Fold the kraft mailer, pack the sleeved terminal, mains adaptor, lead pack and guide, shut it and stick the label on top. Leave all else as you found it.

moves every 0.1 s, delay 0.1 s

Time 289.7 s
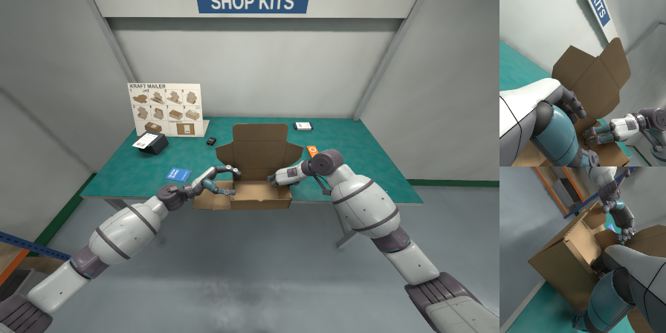C548 R542656364502592540400502499037t522533652i529591654m506589653e622631254 L487639352597514481478515404065t521485653i530399654m506399654e371625242 E500548

Rt501518495i501483497m500491499 L470500501491490506500t500500501e464463492
R497505500500499499500t501518495 L468510500491489508500t502498500m501500500
R496505500500499499500t501518496m500494500 L473521501493492507500
Ri500495500m500496500 L484539500496496506500
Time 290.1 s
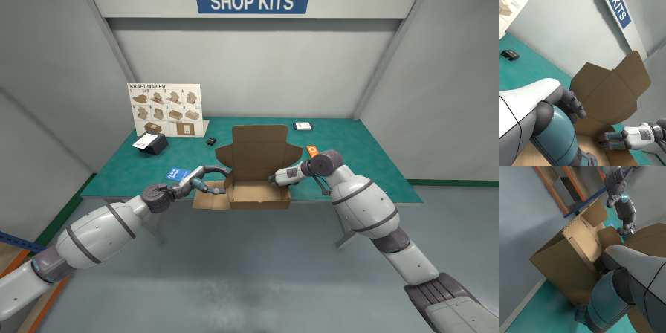C548 R542657364502591541400503499017t523541650i530577652m506579652e622632254 L475639353597522492491503400066t520486653i530399654m507399654e357612240 E500548

Rt501510498i500498500 L501545500t501500500
Rt501503499i500502501m500501501 L518541500m493502501
Rt500499500i500504501m500503501 L532536501m488505502e507505520
R500503507499500500500t501501500i500505501 L496503507498500500500t500501500i498497500m485506502e497496501
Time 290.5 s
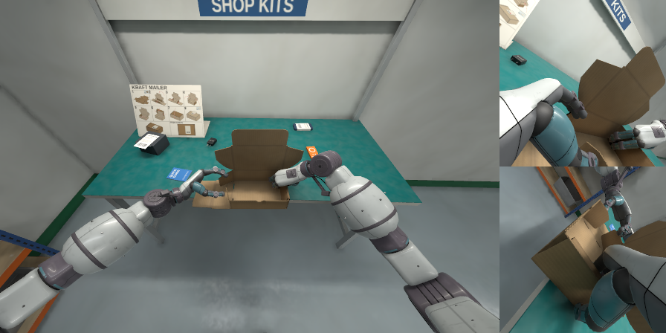C547 R542657366503591542400504499016t522541651i530577652m506577652e622632256 L476646356597525497495510401069t521486653i533401654m520392653e360617239 E500548

Ri500505502 Li498497500m482509502
Rt501506500i500502502m500499501 L494502505i498498500m485512501
Ri500500501 Lm493506500
Ri500499500m500498500 Lm497501500
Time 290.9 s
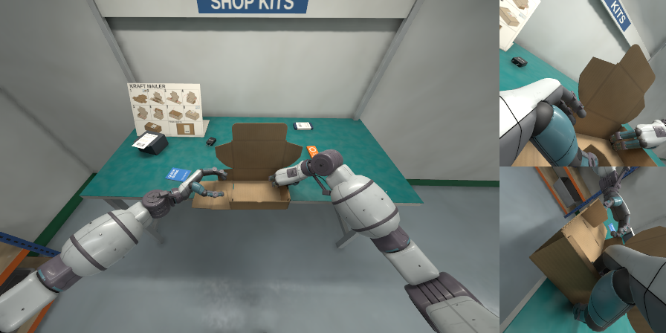C548 R542657364502591541400503499018t523541652i529580653m506578654e622632254 L474645354597525497495510401066t521486653i530398654m502401655e361617235 E500548

Rt499502500m500498500 Lm502498500
Rt499500500i500500501m500499500 Lm504496499
Rt499498500i500501501 L497503500498501500500t500499500i500501500m505497499
Ri500502501 L489505498496502500500m503498500
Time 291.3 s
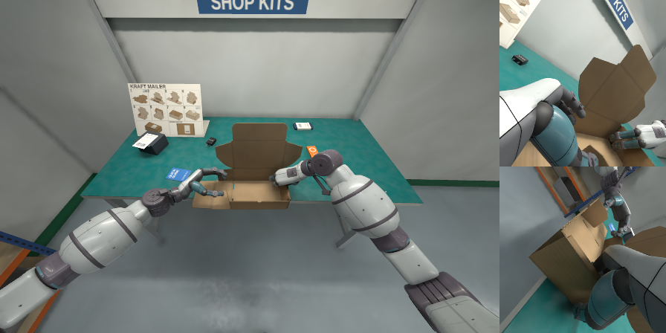C548 R542657365502591541400503499017t523541652i529579654m506577654e622632254 L473645355597525496494507400067t521486653i530398654m503400654e360615237 E500548

Rt499499500 L481508497494503500500
Rt499498501i501501501 L476510497495503500500
L475512499497503500500
L474513501498503500500e499499497
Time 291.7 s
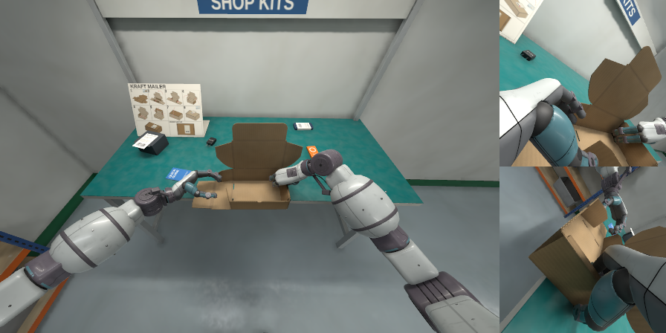C548 R542657365502591541400503499020t522538653i530579654m506577654e622632254 L464649353596525490490501401067t521486653i530399654m506398655e357612235 E500548

Rt499496500i500503500m500504500 L477511502499503500500e500500499
Rt499494500i500506501m500507501 L487507502500502500500
Ri500507501
Rt500497500i500508501 L501501500
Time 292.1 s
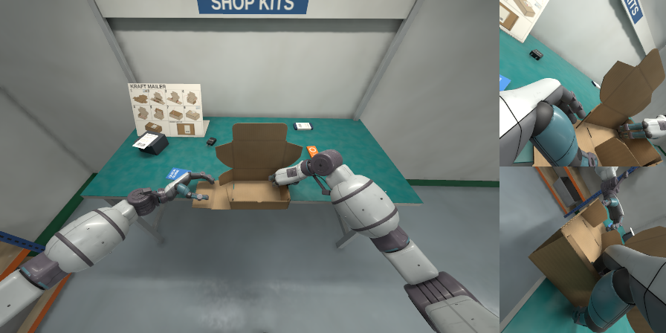C548 R542657365502591541400503499029t521533653i529580654m506583655e622632254 L458652354596524487487500401067t521486653i530399654m506398655e357613235 E500548

Ri501508501m500501500
Ri501508502
Ri501508502
L499501499
Ri501508502 L499501498
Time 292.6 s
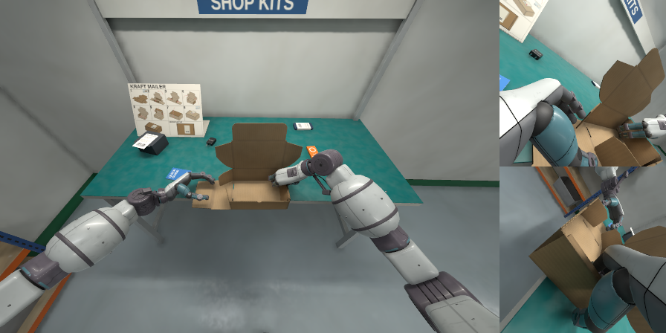C548 R543657365502591541400503499031t521532653i530582654m506584655e622631254 L458652354596524487487500401067t521486653i530399654m506398655e357613235 E500548

Ri501509502
hold
hold
Ri501509502 L503505519
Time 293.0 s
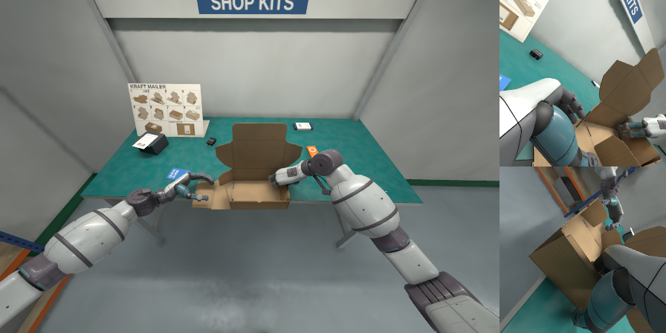C548 R543657365502591541400503499031t521532653i530583654m506584655e622632254 L457652353596524487487500401067t521486653i530399654m506398655e357612234 E500548

L507508535e516511531
L518506531
L527502514
Ri500508502 L531501493
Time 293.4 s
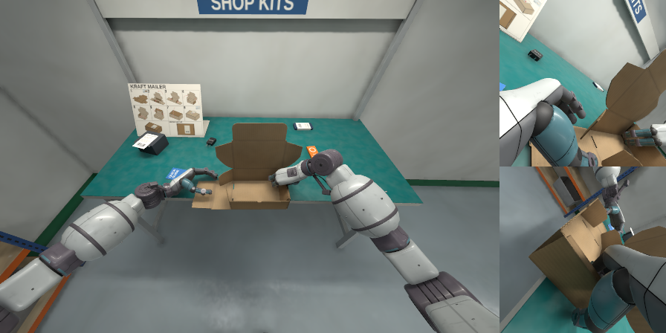C548 R542657365502591541400503499032t521532653i530585655m506584655e622631254 L461654363596524487487500401067t521486653i530399654m506398655e362616243 E500548

Ri500507502 L529500482
L531501479500498500500
Ri501506501 L534500483500497500500e500501496
L535501490500497500500e502501504
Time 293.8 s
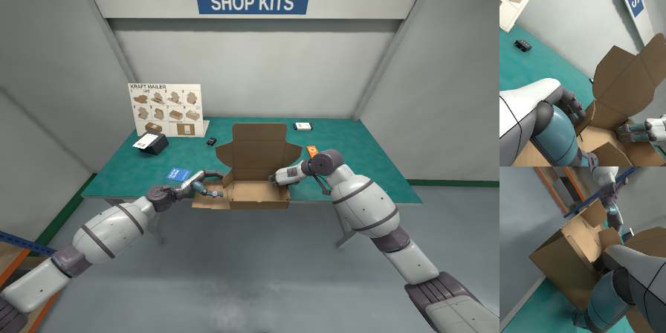C547 R542657365502591541400503499033t521532653i529585655m506584655e622632255 L474654358596524488488500401067t521486653i530399654m506398655e363618243 E500548

Ri501506501 L534501495500498500500
L535501498500499500500
Ri501506501 L533500499500499500500
L524500500t500500501
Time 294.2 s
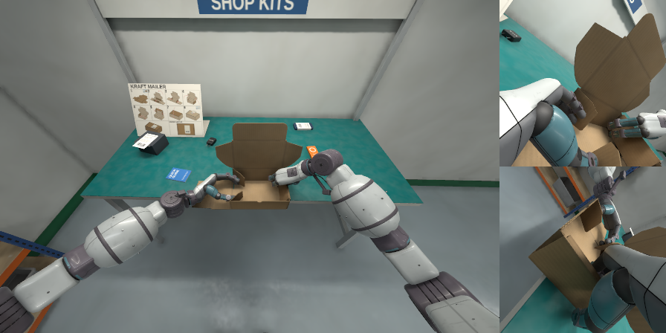C548 R542657365502591541400503499032t521532653i530585655m506584655e622632254 L488654354597524491491500400066t521485653i530399654m506399654e365619245 E500548

L511501501
Ri501505501 L503501501
L498501501
L487500501
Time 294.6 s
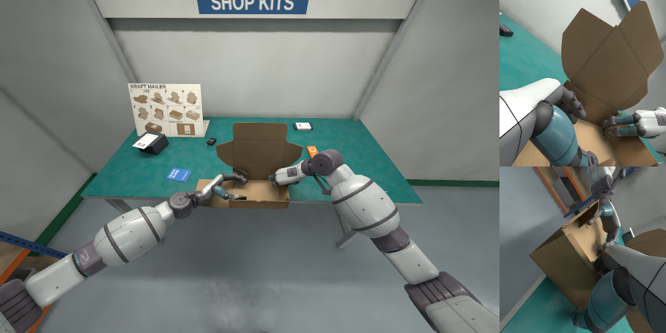C548 R542657365502591541400503499033t521532653i530585655m506584655e622632254 L494654354597524492492500400065t521485654i530399654m506399655e367619248 E500548

Ri501504500 L473500501t501501500
L458501501e488495479
L449499500m500498500e486492478
Ri501503501 L449489499500503500500m500499500e482485482
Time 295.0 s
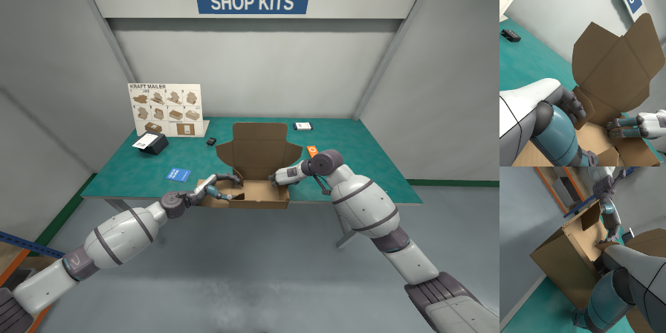C548 R542657365502591541400503499033t521532653i530586654m506584655e622632254 L484654354597525492492500400065t522485654i530399654m506399655e364618243 E500548

L457479498500506500500t500500499e481480490
Ri501503501 L474483499m500501500
hold
L500501500t499500500
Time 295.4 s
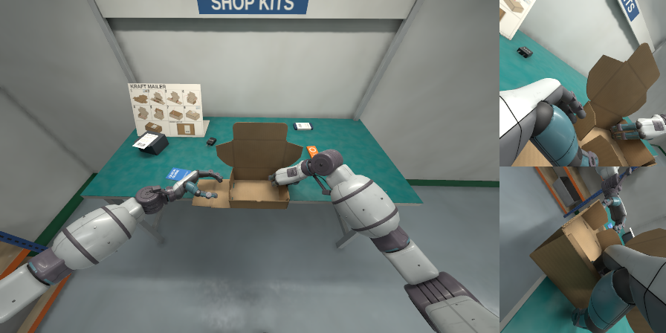C548 R542657365502591541400503499033t521532653i530585654m506584655e622632254 L467647353596525487487500401066t522485653i530399654m506398655e357612238 E500548

Ri501502501
hold
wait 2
L501500501
Ri501502501
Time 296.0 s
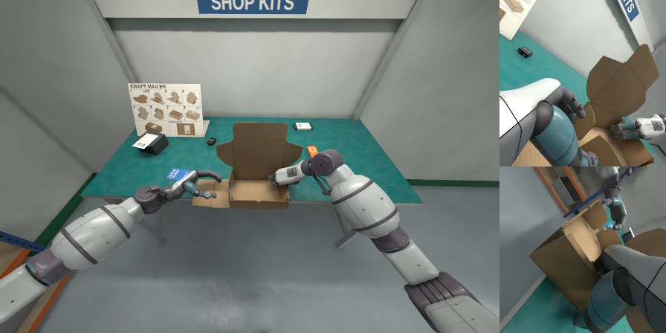C548 R542657365502591541400503499032t521532653i530585655m506584655e622632254 L467647353596524487487500401066t521485653i530399654m506399655e357612238 E500548

hold
hold
L488496499507501502500t500496500i500504500m500504500
L476492497515503504500t500495500i500505500m500505500
Ri501502501 L470491495519504505500t500495500i500505500m500505500
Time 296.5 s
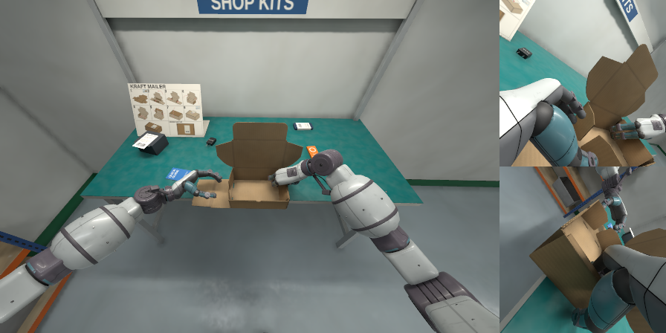C548 R542657365502591541400503499032t521532653i530585655m506584655e622632254 L465647353596526487486504401064t521484653i530400654m506400655e357612236 E500548

L472493495519503505500i500502500m500501500e502506482
Ri501501501 L474496495518503505500t501489499i500507499m500503499
L475498494518503505500t500499500i500501500m500501500
L476500493518504505500t500495500i500504500m500503500
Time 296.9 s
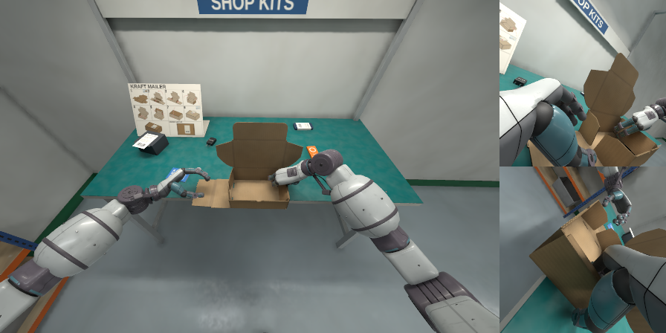C548 R542657365502591541400503499032t521532653i530584655m506584655e622632254 L453644351593536492480529406053t522478653i530406654m506404654e358615229 E500548

L477502492518504505500t499504501i500497501m500500501
Ri502502500 L478505492518504504500m500499500
L480508491518504504500t500504500m500499500
L482509492519504505500e510511491
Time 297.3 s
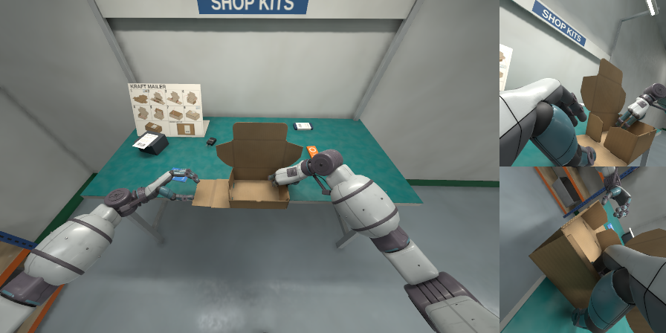C548 R542657365502591541400502499032t521532653i530584655m506584655e622632254 L443645348590544498473551418051t521477653i530406655m506405655e361620222 E500548

L483510491519503505500e509509492
L484511492518503505500e510510493
Ri501501500 L486514491518504505500e511512495
L488515492518504505500
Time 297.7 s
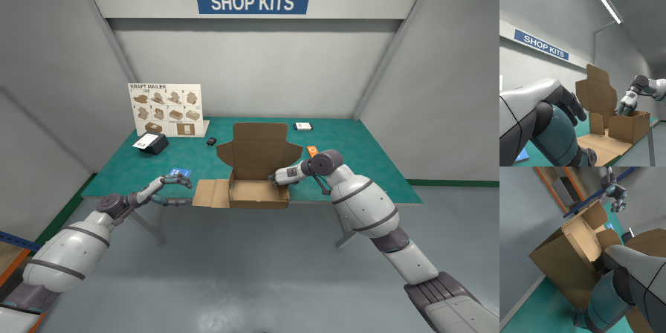C548 R542657365502591541400503499032t521532653i530584655m506584655e622632254 L435649344586550508466569437054t521479653i530405655m506405655e366624218 E500548

L490516492518504505500
Ri500501501 L491516493518504506500
L493518494518504506500
L494522495518504505500
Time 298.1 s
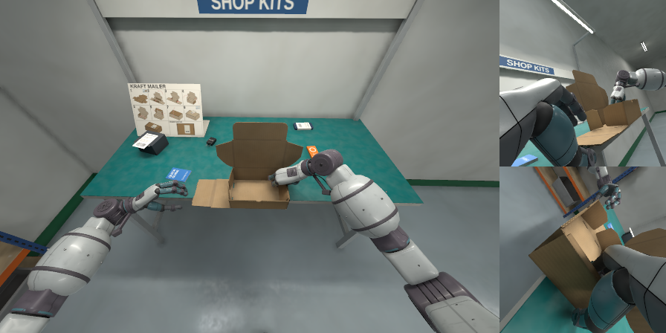C548 R542657365502591541400503499032t521532653i530584654m506584655e622632254 L430655341583553518457581459054t521479653i530405655m506405655e371629216 E500548

L497529495517503505500e513511504
L501540497512502504500e515511507
L508546499506502502500e518513510
L521536500
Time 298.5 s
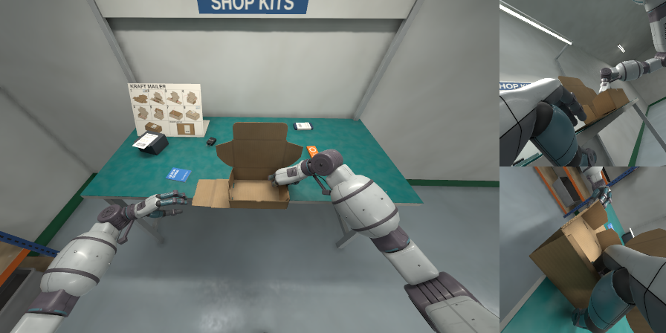C548 R542657365502591541400503499032t521532653i530584655m506584655e622632254 L428668339580553527451585481054t521479653i530405655m506405655e377634217 E500548

L531517500
Ri501502500 L529493502
L522477503499500502500
L513464504499501502500e487491498
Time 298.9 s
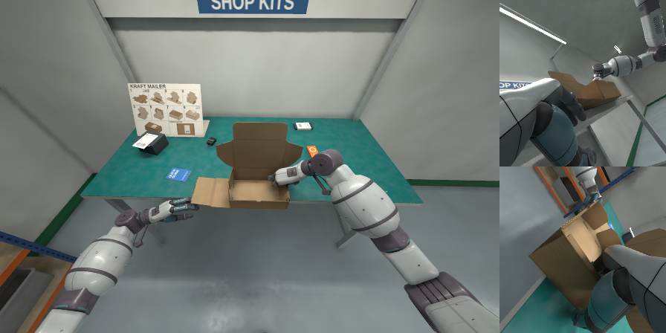C548 R542657365502591541400503499032t521532653i530584655m506584655e622632254 L439676339581552527450585483054t521480653i530405655m506405655e384639218 E500548

L510458505500503502500e482487503
L510456508500507501500e483487514
L514458511499509501500m500499500e487489525
Ri502501501 L520461514499511502500e491490532
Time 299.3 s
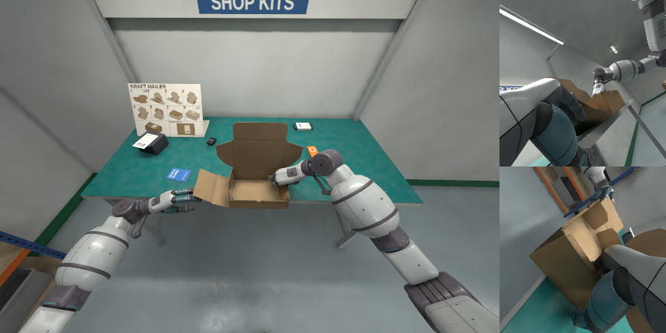C548 R542657365502591541400503499032t521532653i530585654m506584655e622632254 L444659341580555523447584485054t521480653i530405655m506405655e378635220 E500548

L525464514500511502500e496492536
L530467514500511501500e501495538
L534472512500511501500e505497537
L539477508500511500500e510500535
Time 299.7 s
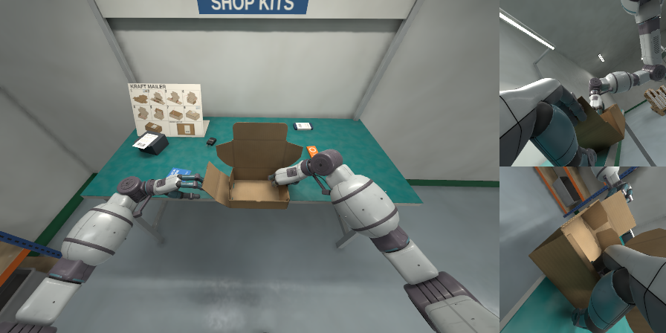C548 R542657365502591541400503499032t521532653i530584655m506584655e622632254 L454644346581557510443582493054t521479653i530405655m506405654e376631235 E500548

Ri501501501 L541483505500509500500
L539493503500506503500
Ri500501500 L536500503500503506500
L533505503500500508500
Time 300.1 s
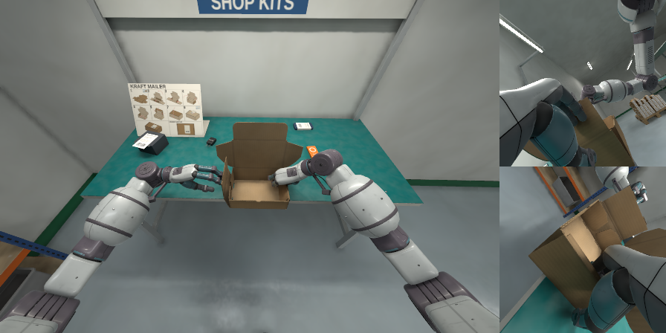C548 R542657365502591541400503499032t521532653i530584655m506584655e622632254 L470637348581559499441581501054t521479653i530406655m506404654e380632247 E500548

L532507503500499510500
L528507503500499511500i500499500e498493514
L525506504501499513500i500498500
L517505505502498516500
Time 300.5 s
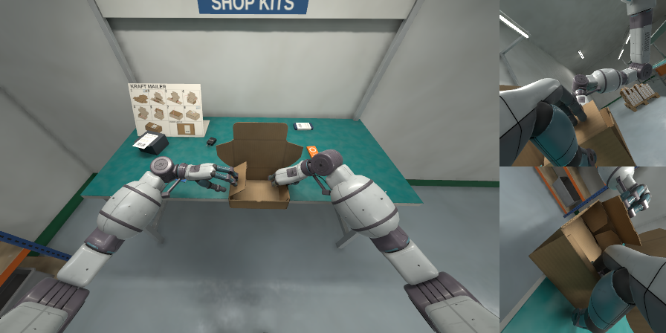C548 R542657365502591541400503499032t521532653i530584654m506584655e622632254 L483639349572569498431572501054t521479653i530406655m506404654e382631253 E500548

Ri501501501 L511504505503498518500
L507504506505497518500
L507505506506496518500t499499500m500501500
L507505507507496518500
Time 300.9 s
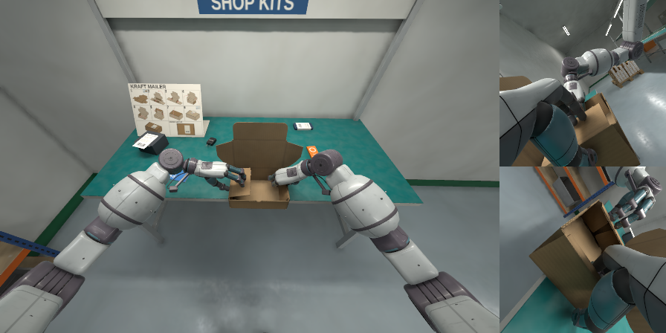C548 R542657365502591541400503499032t521532653i530584655m506584655e622632254 L488642351553585503415553502055t522480653i530404655m506404654e378624261 E500548

L507505507508496517500i500501500
L506506508510497517500
L505508510510497517500t499498500
L505511512511497516500i500502500
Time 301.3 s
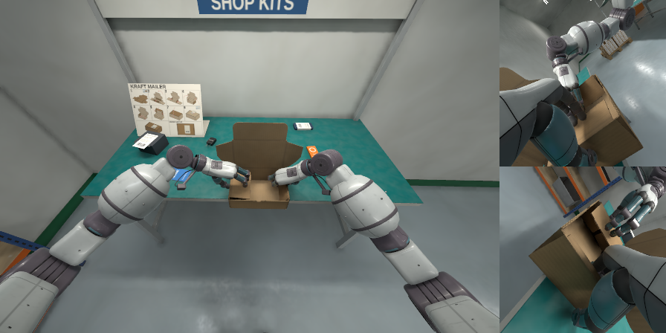C548 R542657365502591541400503499032t521532653i530584655m506584655e622632254 L489644354530594516405530502056t522480653i530404655m506405654e376619267 E500548

L504513512512498515500t499498500
L501515512514498514500
L498514513515499512500i499502500
L493511513517499509500
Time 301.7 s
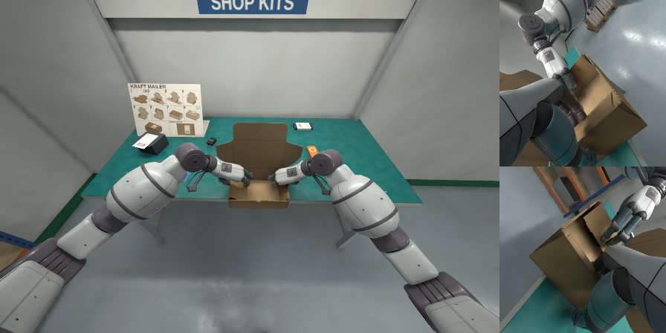C548 R542657365502591541400503499032t521532653i530584655m506584655e622632254 L490649359508594533400508502054t521479653i530404655m506405654e378618271 E500548

L489507512517500507500t501500500
L492504506511500504500t501501500
L496502503505500502500i500503499
hold
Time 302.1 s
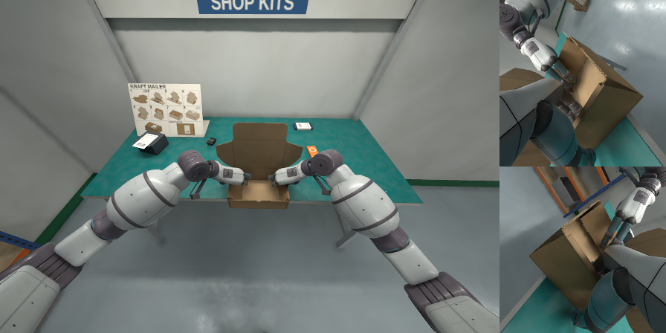C548 R542657365502591541400503499032t521532653i530584655m506584655e622632254 L486652364499585552400497502054t521479653i529404655m506405654e376619268 E500548

hold
R499502497507500499500t500498500i502503500m500502500 L500501499504500500500t500498500i500501500m500501500
R499499494514501499500t500496500i502506500m500504500 L499501497508500500500t500495500i501500500m500505500
R499495491517501499500i501507500 L499501495511501500500
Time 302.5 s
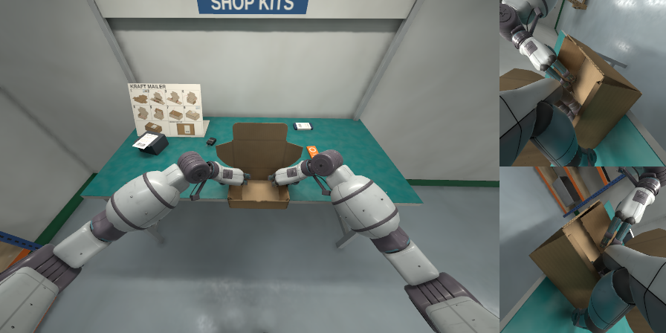C548 R542657365502590544400503499033t521532653i530584655m506585655e623632252 L486652364498583555400496502054t521479653i529404654m506405654e376619267 E500548

R498493491518501500500 L499501494512501500500t500496500m500505500
R498492492518501500500 L500502495512501500500t500499500i500501500m500499500
R499493493516501500500i499499500 L499503496510501500500t500496499i500504500m500500499
R503496496510501500500i499498500 L496502497506500500500t500495499i500505500m500501500
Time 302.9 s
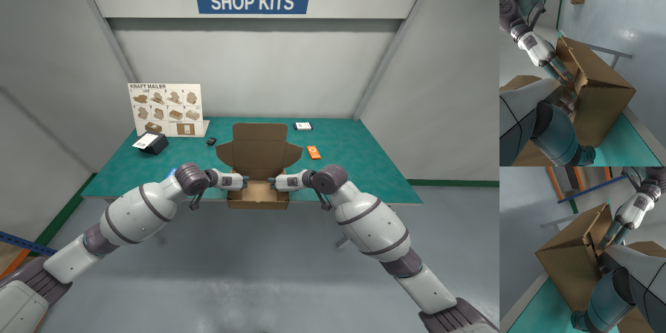C548 R542653362504576565400503502042t521528653i531592655m506588655e625634239 L486652363499573568400496502047t522474653i530403654m506410654e373621259 E500548

R508501498i499497500 L492503499503500500500i500505500m500502500
R510502500501500500500i499496499e505498493 L490503500i500505500
R510503500i499495499 L489503501t500498500i500505500m500502500
R510503500i499495499 L489502501t500497500i500506500
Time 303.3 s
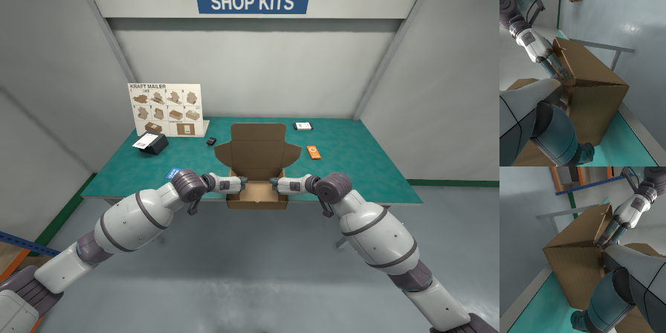C548 R545652361504570572400503503042t521528653i530591655m506589655e627634232 L483653362500569572400497503041t522470652i530405655m506411654e370620255 E500548

R510502502i500495499 L490502503t500496500i500506499m500502500
R506501512i500495500 L493501513t500495500i500507499m500503500
R502501524m500498499 L495501524t499505501i500505500m500501500
R500501531 L496501531i500506500m500501500
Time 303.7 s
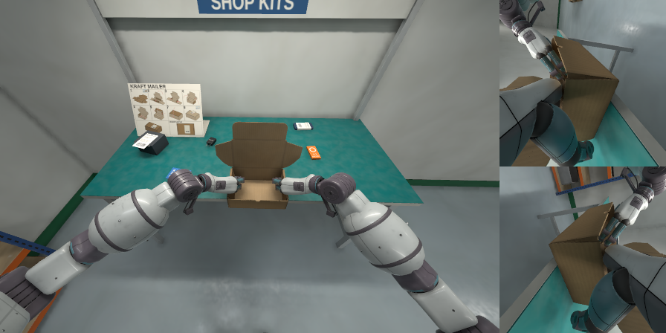C547 R547653363504569572400503503043t521528653i530591655m506590655e629633234 L480653364500569572400497503037t522466652i530407655m506411655e369619256 E500548

R500501531i500493499m500496499 L496501532499500500500i500507500
R501501530i500493499m500496499e488502523 L496500531i500509499m500503499
R501501530i500492499 L496499531
R500500531m500495499 L496500531i499510498
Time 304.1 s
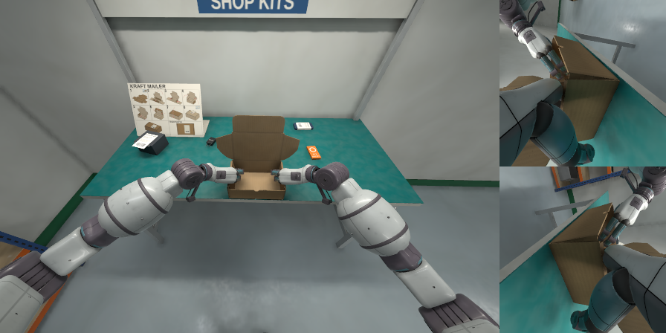C548 R547653375504570572400503503042t521528653i530591655m506590655e625633244 L479653376500569572400497503043t521472653i530407656m506410655e372617263 E500548

R501500530 L496500529i499511498m500504499
R505499519i500492498 L493499519i499512498m500504499
R509497507i500492498 L491496508i500512498m500504499
R509495500501501499500i500490498m500494498 L490494501i500513498
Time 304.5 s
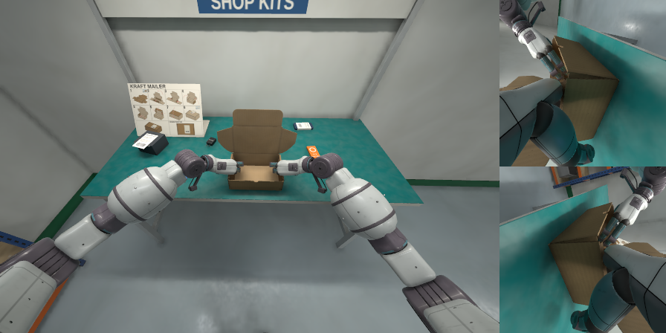C548 R546653386504570571400503502042t521528653i530591655m506590655e621633252 L479653387500570572400497503043t521472653i530408655m506410655e375615270 E500548

R509493499 L491493500i500514497m500506499
R507496500i500488498m501492498 L492496501
Ri500487497m501491497 Li500515497m500508498
Ri500485497m501490497 Li500516497m500510498
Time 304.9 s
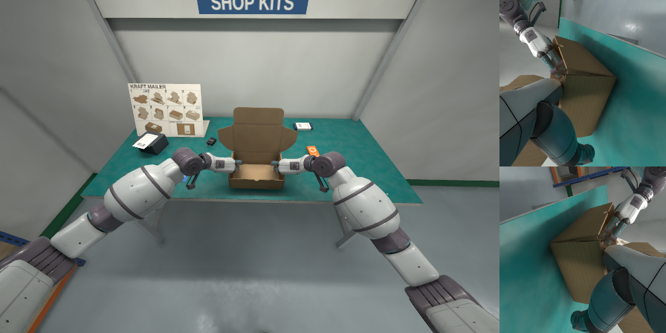C548 R547651386504569572400503503045t521528653i530593655m506592655e622632253 L477651387501569572400497503044t521472653i530407655m505407655e374614270 E500548

Ri499484497m500489497 L494500502i500517497
Ri499484497m500489497 Li499518496m501511497
R507501501i499483497m500488497 L494501502m501512497
R506505502i500482497 L494505502i499519496
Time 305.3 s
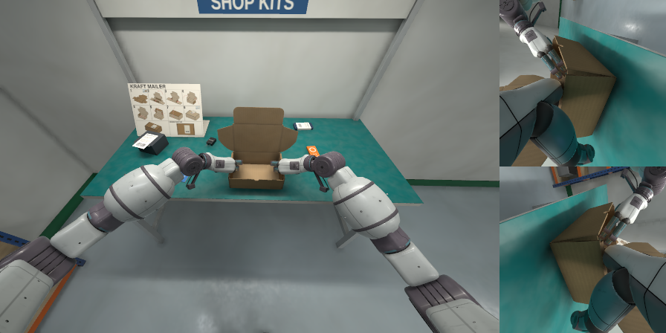C548 R547651386504569572400503503044t521528653i530593655m506592655e622632253 L477651387501569572400497504043t521472653i530408655m506408655e374614271 E500548

R504510502m500487496 L495509502i500519496m500512497
R504512501i500481496m500487496 L496512502i500519495m500512497
R504512501 L496512502m500512497
R505513500i500483496m501488497 L495512501i500517495
